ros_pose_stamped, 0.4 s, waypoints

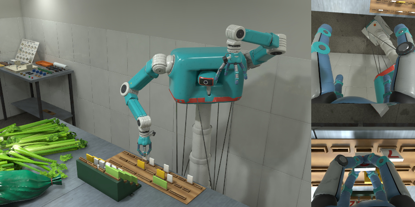R 116 -389 59, 2 0 -100, 100 -6 2, 5, tips 0 -8 121, 9 0 123, 0 10 123, -10 0 122. L 419 -2 621, 0 0 -100, 0 -100 0, 126, tips 0 73 123, 73 0 123, 0 -73 123, -73 0 123. Base. Camera 1857 -574 1063, -92 13 -36, 14 99 1
right_pose: {position: {x: 0.1160, y: -0.3892, z: 0.0594}, orientation: {x: 0.728, y: 0.685, z: 0.006, w: 0.005}}
right_gripper: {position: 0.0047}
right_thumb: {thumb_x: 0.0000, thumb_y: -0.0084, thumb_z: 0.1213}
right_index: {index_x: 0.0090, index_y: 0.0000, index_z: 0.1231}
right_middle: {middle_x: 0.0000, middle_y: 0.0097, middle_z: 0.1229}
right_ring: {ring_x: -0.0096, ring_y: 0.0000, ring_z: 0.1219}
left_pose: {position: {x: 0.4186, y: -0.0019, z: 0.6209}, orientation: {x: 1.000, y: 0.000, z: -0.001, w: 0.000}}
left_gripper: {position: 0.1261}
left_thumb: {thumb_x: 0.0000, thumb_y: 0.0727, thumb_z: 0.1231}
left_index: {index_x: 0.0728, index_y: 0.0000, index_z: 0.1231}
left_middle: {middle_x: 0.0000, middle_y: -0.0728, middle_z: 0.1231}
left_ring: {ring_x: -0.0728, ring_y: 0.0000, ring_z: 0.1231}
base: {forward: 0.0000, left: 0.0000, turn_left: 0.000}

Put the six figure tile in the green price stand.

right_pose: {position: {x: 0.1484, y: -0.4249, z: 0.1176}, orientation: {x: 0.728, y: 0.685, z: 0.012, w: 0.006}}
right_gripper: {position: 0.0000}
right_thumb: {thumb_x: 0.0000, thumb_y: 0.0176, thumb_z: 0.0993}
right_index: {index_x: -0.0296, index_y: 0.0000, index_z: 0.0815}
right_middle: {middle_x: 0.0000, middle_y: -0.0289, middle_z: 0.0823}
right_ring: {ring_x: 0.0269, ring_y: 0.0000, ring_z: 0.0843}
left_pose: {position: {x: 0.4185, y: -0.0019, z: 0.6210}, orientation: {x: 1.000, y: 0.000, z: -0.001, w: 0.000}}
